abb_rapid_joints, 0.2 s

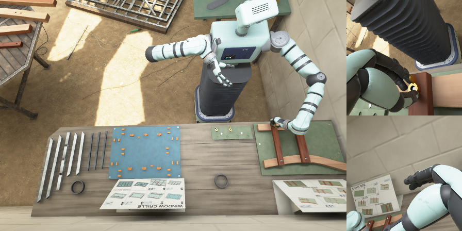R joints 75 90 -16 138 -114 66 -70, 376 -117 1336, 23 91 -35, 97 -25 -1, 81, tips 13 -10 103, 18 89 104, 3 90 105. L joints 79 53 -76 69 155 -113 -77, 508 238 937, 10 7 -99, 81 58 12, 11, tips 14 -29 103, 19 -54 104, 5 -51 104. Torso joints 263. Base. Camera 879 -360 2136, -36 -4 -93, 1 100 -5
T_ROB_R: MoveAbsJ [74.8,89.9,-16.2,138.2,-114.2,65.9,-70.4], vmax, fine, tool0;
T_ROB_R: g_MoveTo 80.6;
T_ROB_R: Set_thumb [12.6,-10.4,103.3];
T_ROB_R: Set_index [17.8,89.0,104.3];
T_ROB_R: Set_middle [3.4,89.6,105.3];
T_ROB_L: MoveAbsJ [79.4,53.4,-75.5,69.3,155.2,-112.8,-77.3], vmax, fine, tool0;
T_ROB_L: g_MoveTo 10.8;
T_ROB_L: Set_thumb [14.4,-29.1,103.1];
T_ROB_L: Set_index [19.2,-53.7,104.5];
T_ROB_L: Set_middle [5.0,-51.3,103.7];
Set_torso [263.0];
Set_base [0.0,0.0,0.0];

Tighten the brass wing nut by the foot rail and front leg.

T_ROB_R: Set_thumb [12.6,-10.3,103.3];
T_ROB_L: MoveAbsJ [80.2,52.1,-75.9,68.4,156.1,-116.9,-79.5], vmax, fine, tool0;
T_ROB_L: g_MoveTo 13.8;
T_ROB_L: Set_thumb [12.3,-26.0,103.6];
T_ROB_L: Set_index [20.2,-53.3,105.0];
T_ROB_L: Set_middle [5.0,-53.1,104.7];
Set_base [-0.1,0.1,0.0];
